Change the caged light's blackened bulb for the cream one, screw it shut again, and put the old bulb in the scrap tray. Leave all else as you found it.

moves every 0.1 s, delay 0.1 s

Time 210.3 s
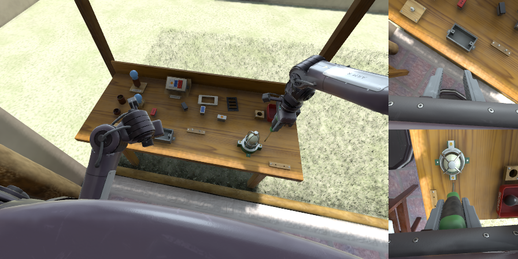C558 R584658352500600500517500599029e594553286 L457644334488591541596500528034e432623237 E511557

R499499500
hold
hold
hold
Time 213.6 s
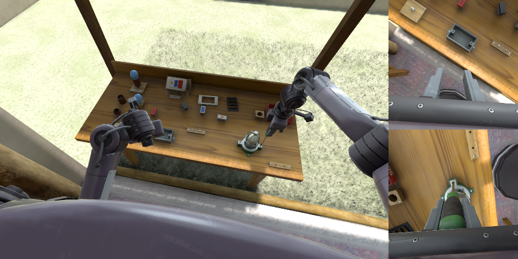C558 R583669352500600500454500411029e590578282 L457644334488591541596500528034e433623238 E511557

R500502497500552500500
R500502497500552500500
R500502497500552500500
R500502497500552500500
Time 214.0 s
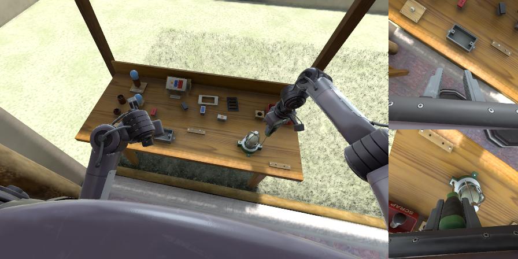C558 R583669352500600500402500479029e589581281 L458644334488591541596500528034e433623238 E511557

R500502497500552500500
R499502498500552500500
R499502498500552500500e496503501
R499502498500552500500
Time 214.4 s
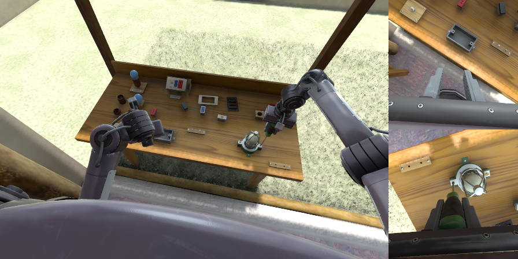C558 R582669352500600500411500546029e588583281 L457644334488591541596500528034e433623238 E511557

R500502498500552500500
R500502498500552500500
R500502497500548500500
R500502497500530500500
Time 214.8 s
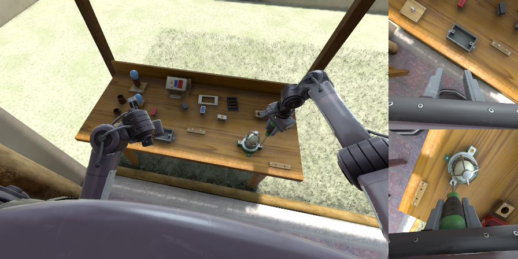C558 R582668353500600499470501595029e587585280 L458644334488591541596500528034e433623238 E511557

hold
R500502497500502500500
hold
hold
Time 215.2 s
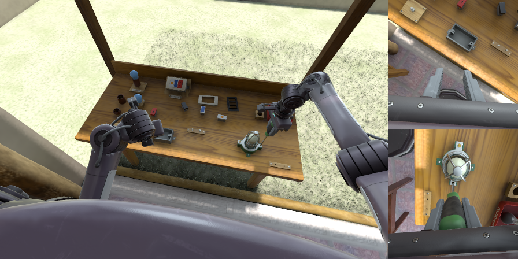C558 R582668353500600500496500600029e587586279 L458644334488591541596500528034e433623238 E511557

R500499498
R500496498500496500500
R500495498500477501500
R500496498500456500500
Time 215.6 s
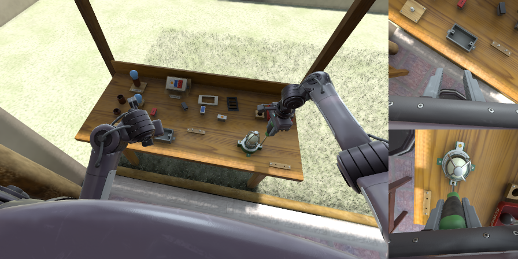C558 R582668352500600500489500599029e587586279 L457644334488591541596500528034e433623237 E511557

R500497498500448500500
R499498498500446500500
R499498498500446500500
R499499499500446500500
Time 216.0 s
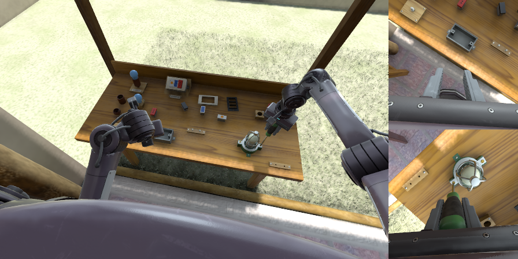C558 R582667352500600500416500554029e589583280 L457644334488591541596500528034e433623237 E511557

R500498499500446500500
R500498498500446500500
R500498498500446500500
R500499499500446500500
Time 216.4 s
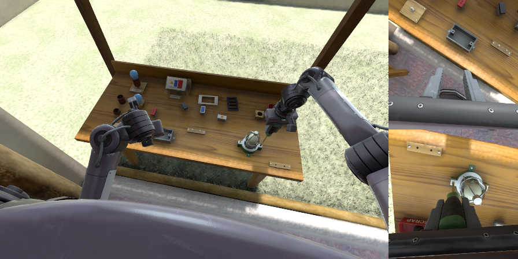C558 R582667352500600500401500484029e590581280 L457644334488591541596500528034e433623237 E511557

R500499499500446500500
R499498499500445501500
R499499498500445501500e499490505
R499499498501446500500
